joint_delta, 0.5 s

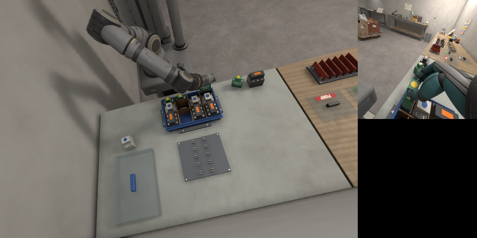R joints 45 38 73 124 13 51 -62, 267 217 135, -50 0 -86, 0 100 0, 23, tips 12 21 104, 18 55 106, 3 57 105. Torso joints 536. Base. Camera 781 102 773, -48 -6 -87, 19 97 -17

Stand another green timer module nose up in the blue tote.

R433575410504465423477485t503520494i499486495m500494498 B500500500
